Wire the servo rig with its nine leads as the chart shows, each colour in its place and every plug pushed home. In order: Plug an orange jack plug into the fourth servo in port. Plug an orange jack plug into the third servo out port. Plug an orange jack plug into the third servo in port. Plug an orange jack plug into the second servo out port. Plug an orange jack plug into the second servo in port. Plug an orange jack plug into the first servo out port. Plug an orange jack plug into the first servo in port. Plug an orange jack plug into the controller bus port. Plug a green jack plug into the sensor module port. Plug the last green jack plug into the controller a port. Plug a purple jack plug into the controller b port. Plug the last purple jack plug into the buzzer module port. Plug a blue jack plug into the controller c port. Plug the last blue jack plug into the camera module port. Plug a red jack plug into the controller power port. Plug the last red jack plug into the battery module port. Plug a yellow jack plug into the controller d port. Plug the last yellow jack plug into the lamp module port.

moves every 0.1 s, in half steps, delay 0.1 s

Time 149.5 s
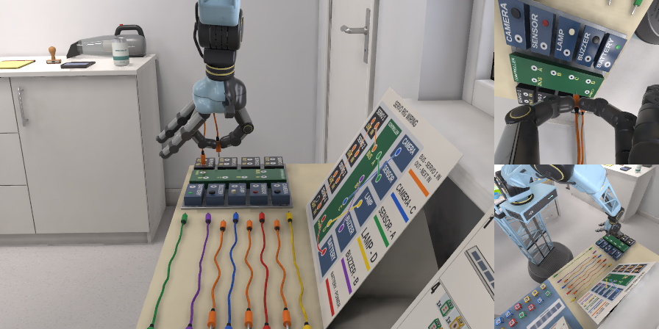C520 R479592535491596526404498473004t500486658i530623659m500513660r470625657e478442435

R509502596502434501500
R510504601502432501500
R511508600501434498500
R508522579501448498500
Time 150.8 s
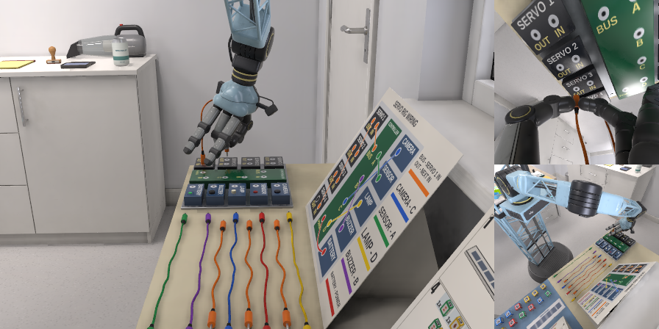C520 R483601564475596515445499416004t500486658i530623659m500513660r470625657e484482454

R500510500498500506500
R502514501498500506500
R502514501
R500514500
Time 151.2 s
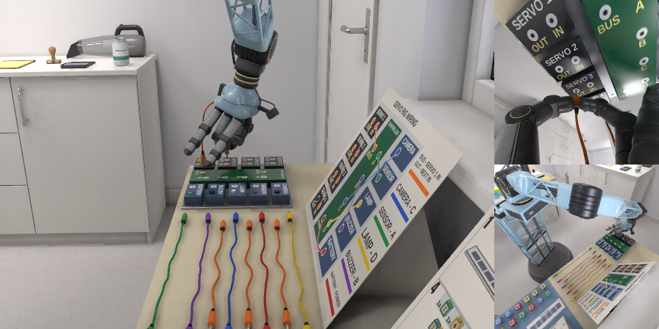C520 R483603564472595513446496416004t500486658i530623659m500513660r470625657e484485455

R500516500
R500518500
R500518500
R498520499
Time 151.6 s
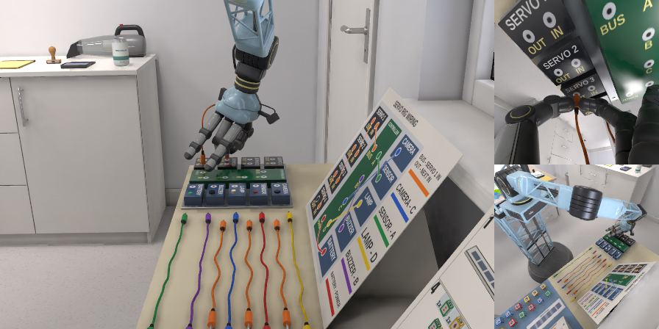C520 R483606565472595514446496416004t500486658i530623659m500513660r470625657e484487455

R498522499
R500516500
R500516500
hold
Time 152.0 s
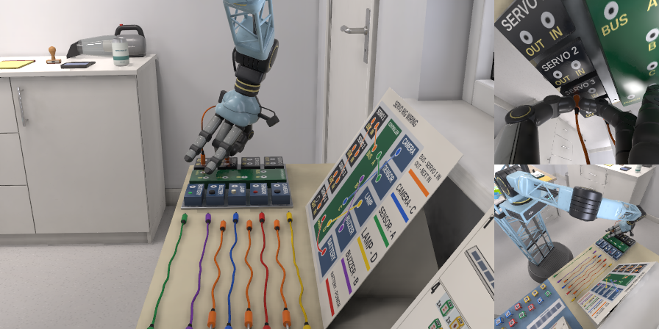C520 R483607565472595514446496416004t500486657i530623659m500513660r470625657e484488456

hold
R500512500t500509495i500503497m500484491r500501499
R500510500t500500501i500501500m500499500r500501500
R500508500t500499500m500500501
R498504499
R498498499t500498500i500500501m500501500
R501490498t500498500i500498502m500501500
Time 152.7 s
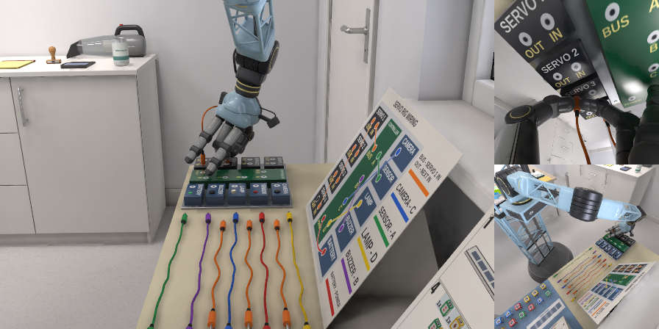C520 R483608564472595514446496416005t500485657i530622659m500514660r470625657e484488456

R511480494t500496500i500498502m500504500
R522464487i500500499m500503500
R529442482t500498500
R528422480500502500500i500503497r500499501
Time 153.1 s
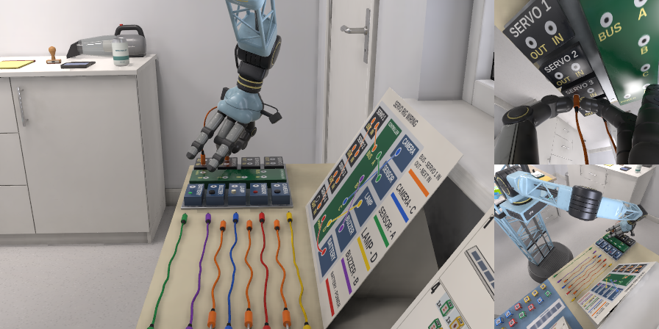C520 R485604563472595514446496416011t500482657i530621661m500517660r470625656e484486454

R526412464498506499500i500505496
R523420443497514497500i500505496
R509452410494528495500i500505496
R495488387492542491500i500504497
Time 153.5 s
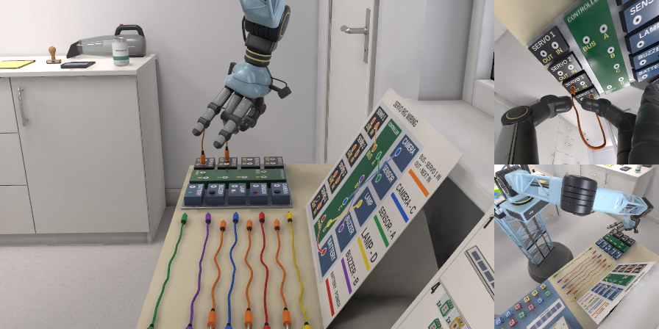C520 R491587555475596514441496419013t500481657i530621660m500517660r470625657e485473444

R486508373491548489500
R484510372489548491500
R484510372488546492500
R484510372485546493500
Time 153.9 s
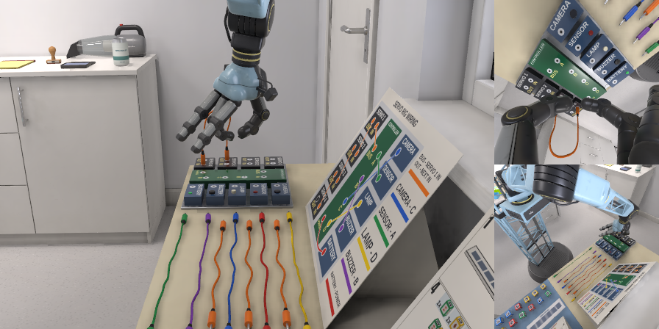C520 R489587530487598515418498443013t500481657i530624657m500517660r470624657e482453428

R487512372484546494500
R487512375484548494500
R487514375486548495500
R488520380486544498500
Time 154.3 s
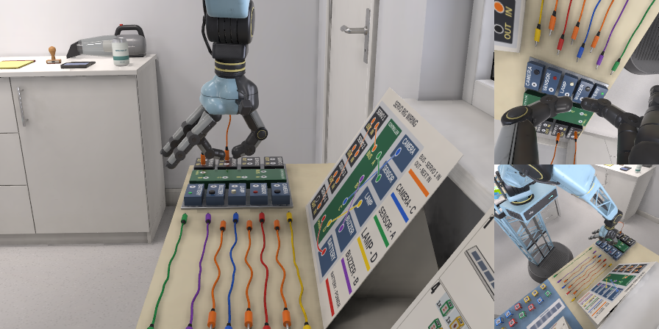C520 R485590503496600508403498475013t500481657i530625657m500517660r470624657e475436422

R490544401487532499500
R494566431490520499500
R496568462494510500500
R499554480
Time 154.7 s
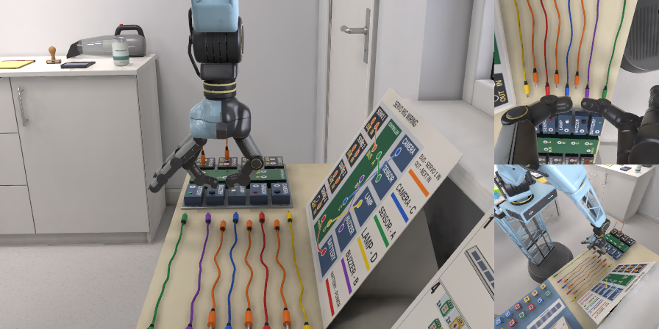C520 R483599483498600501400498500013t500481657i530625657m500517660r470624657e474432422

R499530492
hold
R500500500
hold
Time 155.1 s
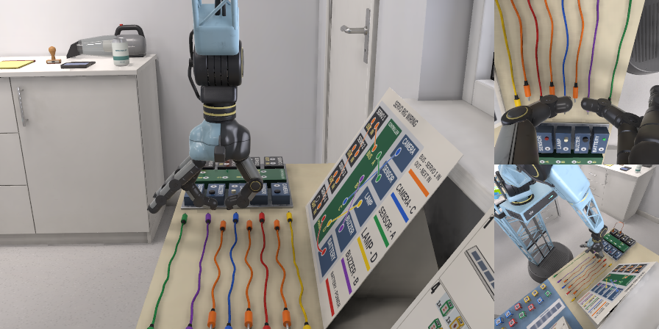C520 R483607480498600500400498501013t500481657i530625657m500517660r470624657e476437424

R501502498
R500516500
R500534500
R500546500
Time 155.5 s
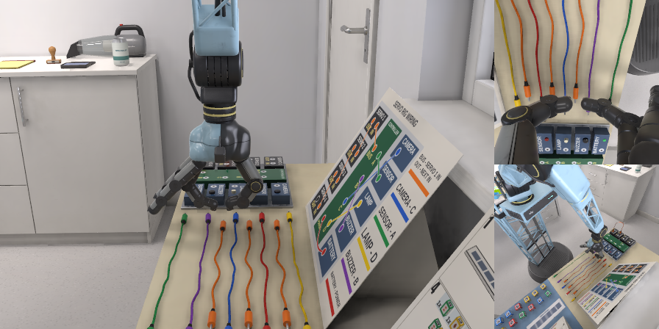C520 R483608480498600500400498501013t500481657i530625657m500517660r470624657e476438424

R498548499
R498536499
R500522500
R501510498
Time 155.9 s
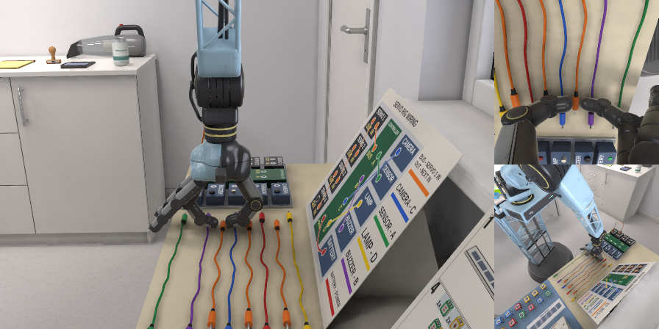C520 R483617480498600500400498501013t500481657i530625657m500517660r470624657e479445428

Rt500499501
Rt500498502
hold
hold
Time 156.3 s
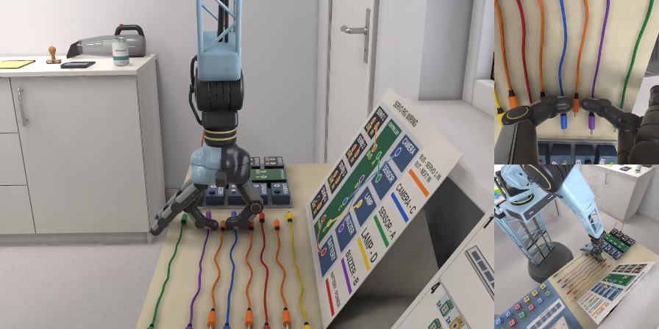C520 R483618480498600500400498501012t500482657i530625657m500517660r470624657e480446428

Rt500497502
hold
Rt500500502m500498500
Rt500504501m500495500
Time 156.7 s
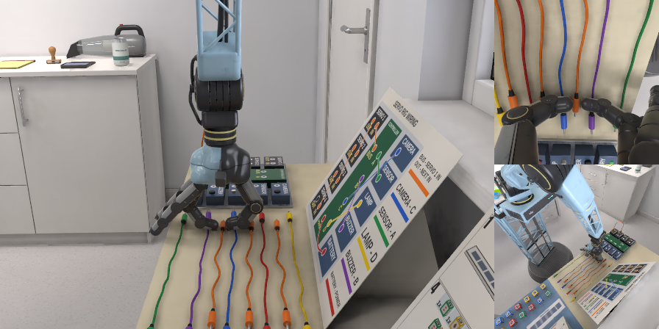C520 R483618480498600500400498501012t500482657i530625657m500517660r470624657e480446428

hold
Rt500504501m500495500
Rt500502499i500499501m500495498
Rt500509495i500494505m500484491r500497503
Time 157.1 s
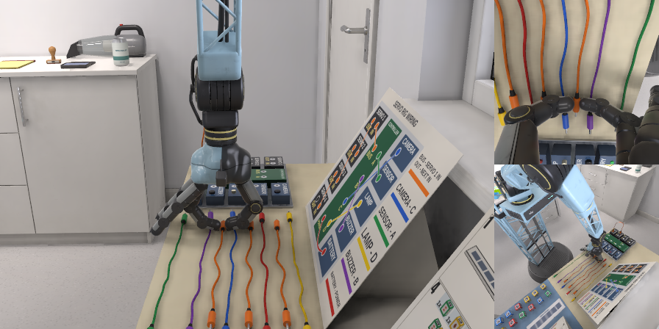C520 R483618480499600500400499501007t500484658i530625657m500514660r470624657e480446428

Rt500516490i500493506m500474482r500493506
Rt500518489i500492506m500472480r500492506
R497500500t500516491i500492506m500476484r500492506
R497488500i500492506r500492506
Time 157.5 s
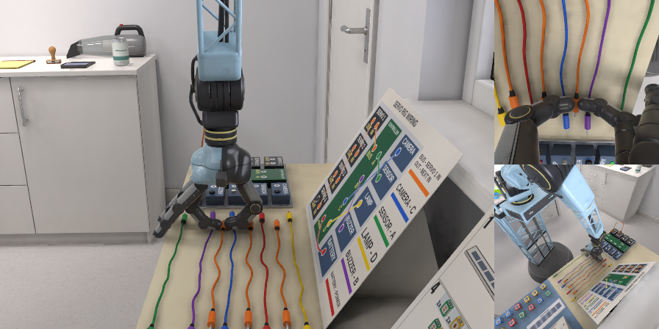C520 R483618480498600500400498501002t500486657i530618662m500511659r470619662e480446428

R499474502497500500500i500492505m500475483r500492505
R498468509489500501500t500516490i500492505m500473482r500492505
R496470520479498500500t500517490i500492505m500473481r500492505
R495480530470498501500t500517489i500492505m500472480r500492505
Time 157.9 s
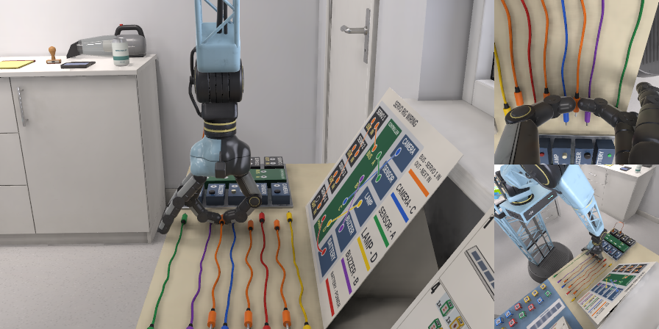C520 R483614480498600497400498501002t500486657i530608669m500512660r470609669e478443429

R494486532466498500500i500492505r500492505
R494490532465500501500i500492504r500493504
R494490532463500500500
R494490532463500500500
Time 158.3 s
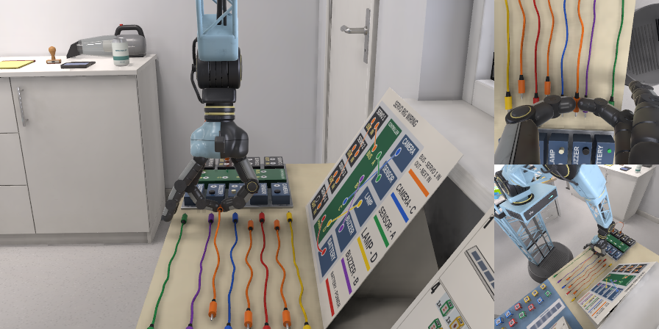C520 R482610485498597475400498500002t500486657i530599674m500512660r470600674e477444445

R494490532463498500500i500497501r500498500
R494490532463498500500
R494490532463498500500r500498501
R494490532467500501500
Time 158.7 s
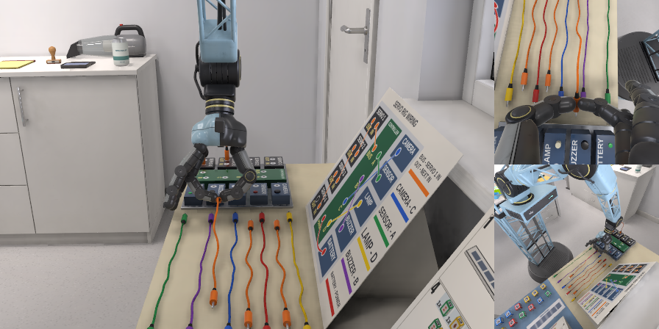C520 R481608491498587451400498500002t500486657i530595676m500512660r470596675e475450464

R495492524473500500500
R497496513483500498500
hold
hold
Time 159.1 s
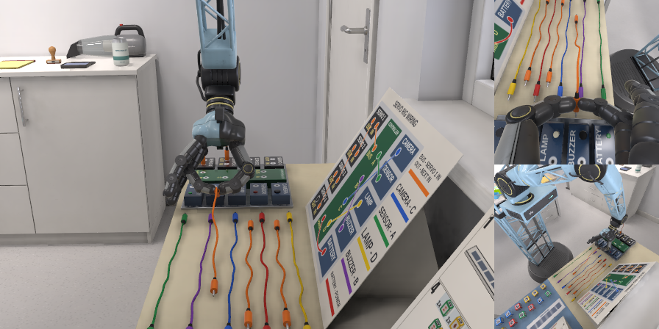C520 R480606496498577436400497500002t500486657i530594676m500512660r470596676e472457476

hold
hold
Ri500508497r500509495
Ri500518490r500518490
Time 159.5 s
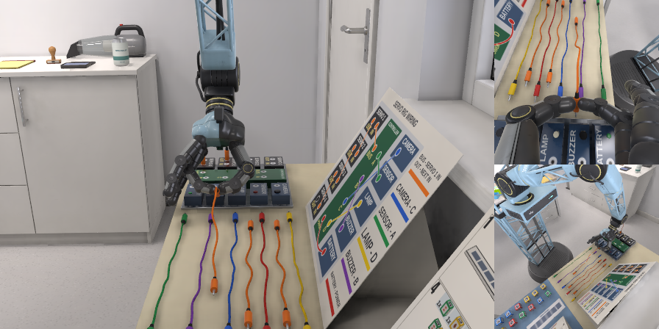C520 R480606496498576435400498500002t500486657i530594676m500512660r470596676e472457477

Ri500518490r500517490
Ri500517489r500517488
Ri500516488r500512490
Ri500513489r500513489
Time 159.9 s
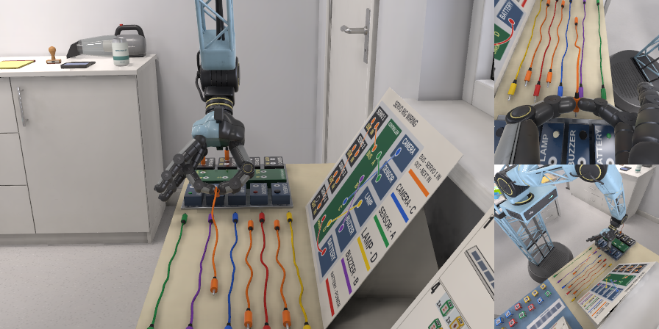C520 R480606496498576435400498500002t500486657i530613666m500512660r470614666e472457477

hold
hold
hold
R499512510
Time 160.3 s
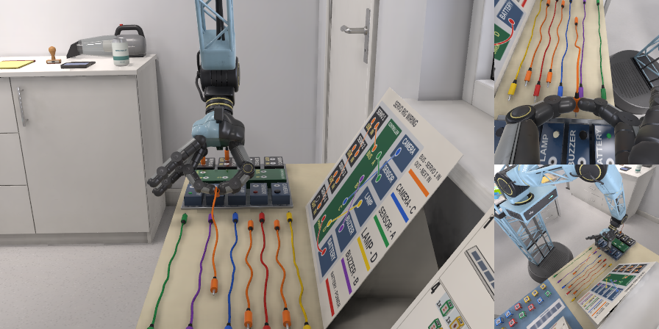C520 R480606496498576435400498500002t500486657i530626656m500512660r470626656e472457477

R497520521502500501500
R497514524510500501500
R500498518520500499500
R500488518533500499500
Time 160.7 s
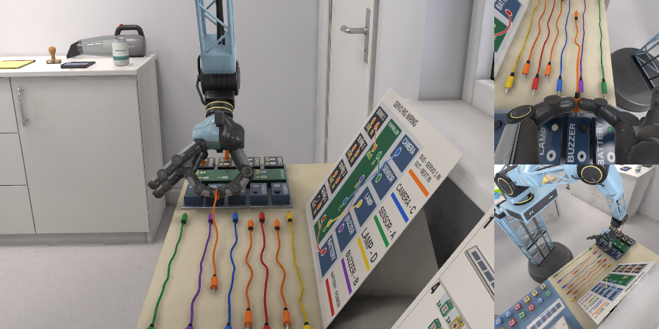C520 R479609499498578437400497500002t500486657i530626655m500512660r470626655e472460478

R500488524540500500500
R501488530544500498500
R498490530544500498500
R497494524540502500500
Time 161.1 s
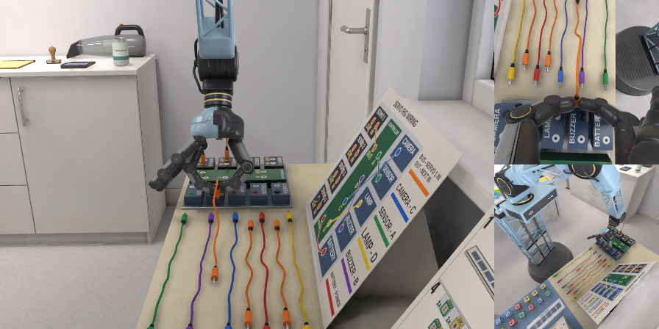C520 R479607503499591458400499500003t500486658i530626655m500512661r470626655e474450467

R500494516534502500500e511476435
R501476508e504476453
R501456508502498501500
R500454540492488501500
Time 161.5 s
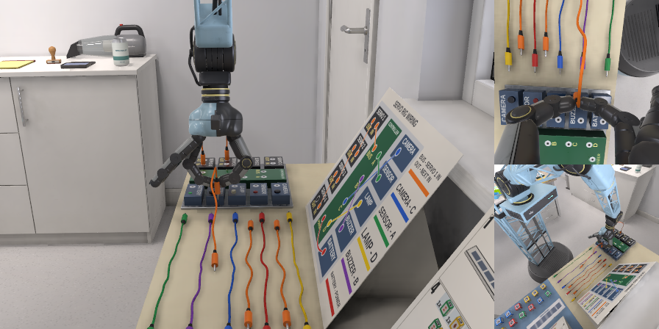C520 R479605507499598479400499500003t500486658i530626655m500512661r470626655e475444455

R501466575486478501500
R502482605489470501500
R501494620494466500500
R500500622498464499500
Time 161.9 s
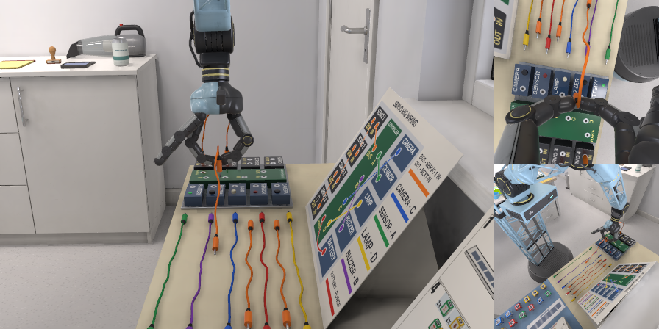C520 R480597521502596472401498486003t500486658i530626655m500512661r470626655e472444465

R500500625500464497500
R500500622501466498500
R501504612501468498500
R503518579501476498500
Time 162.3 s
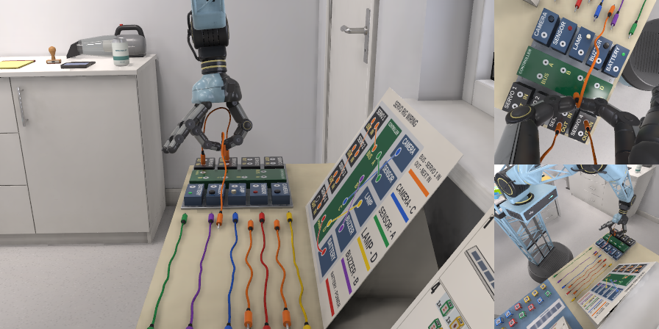C520 R480597547509596473408498462003t500486658i530626655m500512661r470626655e468453481

R502530544501486498500
R501524514
R500508503
hold
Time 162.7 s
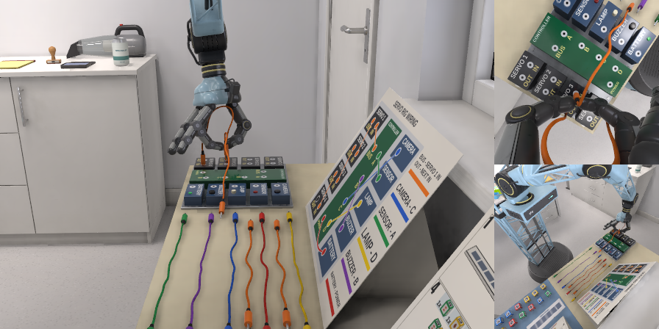C520 R481602558512596474413498451003t500486658i530626655m500512661r470626655e466460489

R500500500501500498500
hold
hold
R500504500503500503500
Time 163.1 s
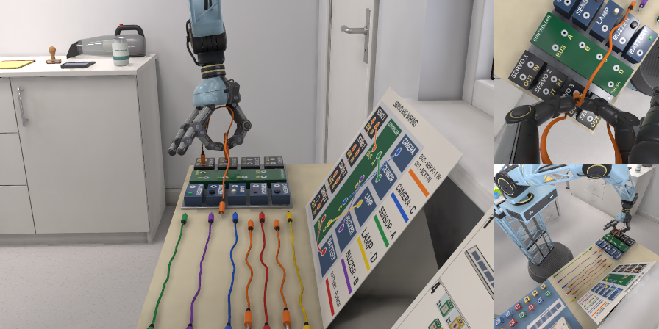C520 R481602558513596475413499451003t500486658i530626655m500512661r470626655e466460489

R501508498505500507500
R501510498505500510500
R501512498503500508500
R498514499
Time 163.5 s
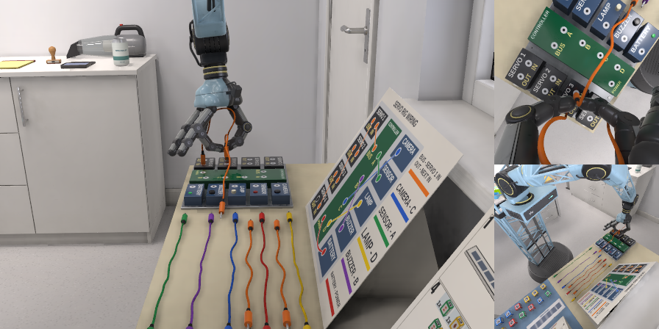C520 R481603558509597477413496451003t500486658i530626655m500512661r470626655e468461487

R500516500502500501500
R500518500
R501520498
R500522500
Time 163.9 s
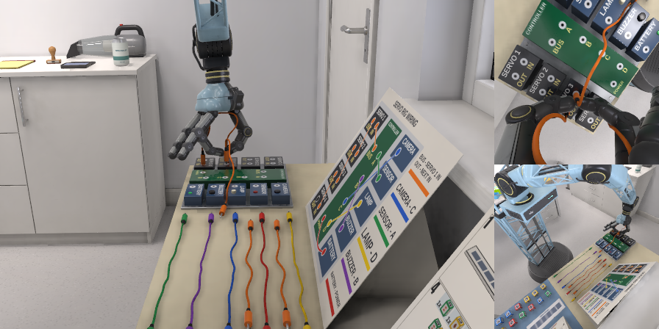C520 R481606558507597478413495451003t500486658i530626655m500512661r470626655e469464486

R498524499
hold
hold
R500512497t500499500i500498502m500491494r500498501
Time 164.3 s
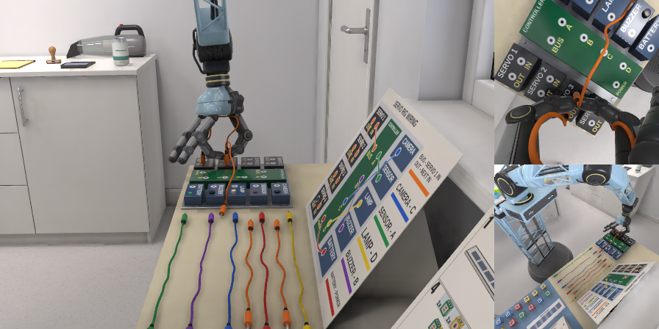C520 R481608558507597478413495451004t500486658i530626655m500513661r470626655e469466487

R500510497t500494500m500504499
R500506497t500493500m500506499r500499501
R501500498m500507500
R500492500t500498501m500506501
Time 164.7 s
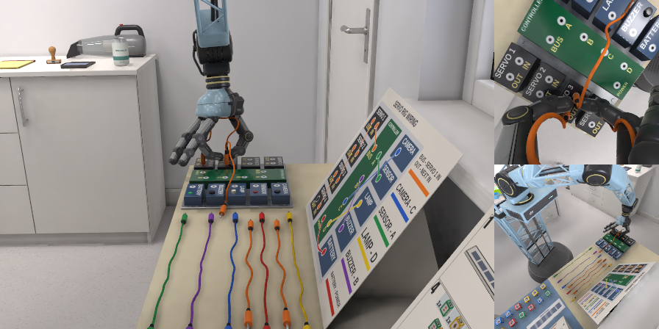C520 R481609558507597478413495451012t500481658i530624657m500516659r470625656e469466486

R500486500m500501500
R503472500t500501500m500499501
R511452499
R528426498
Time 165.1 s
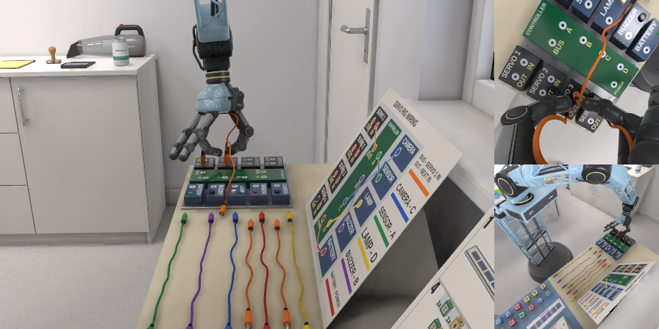C520 R481604558507597478413495451015t500480658i530624657m500519660r470625657e469464486

R540412490502504501500m500499500
R535424456503514503500
R521448421506522505500
R504478392510530506500
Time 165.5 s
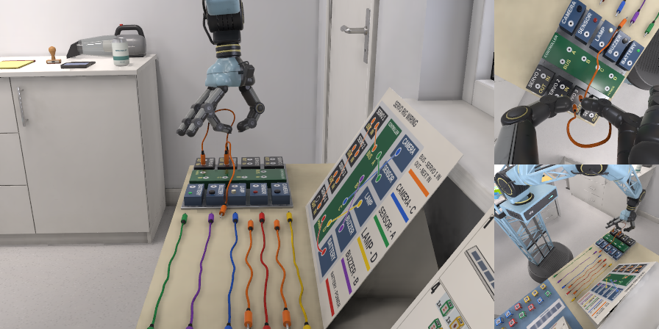C520 R488588552505598480410496456014t500480658i530624657m500518660r470625657e470453478

R490502375513536506500
R482518368515538507500
R480520368515540507500
R481520369514538505500
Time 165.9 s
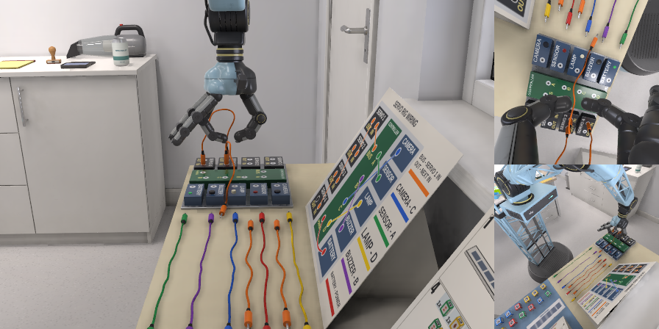C520 R486589527498599489402495480014t500480658i530624657m500518660r470625657e474442455

R483526374514536505500
R486546397510528504500
R492568424506518502500
R494570458503508503500
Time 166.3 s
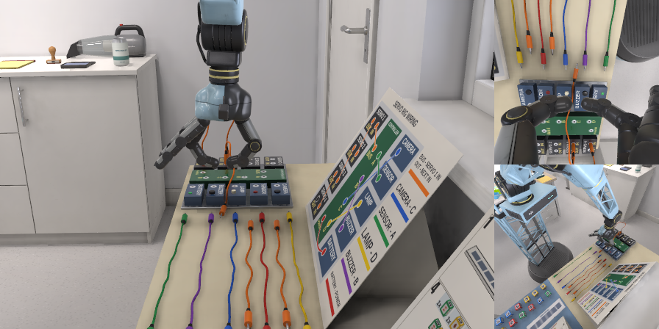C520 R482597504494600499400494503014t500480658i530624657m500518660r470625657e475436436

R497556479
R499530492
hold
R500500500
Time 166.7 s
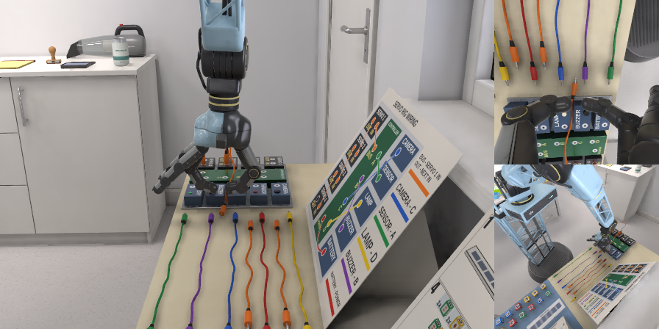C520 R481607500493600501400493505014t500480658i530624657m500518660r470625657e478443435

hold
R500504500
R500516500
R503532500500500497500
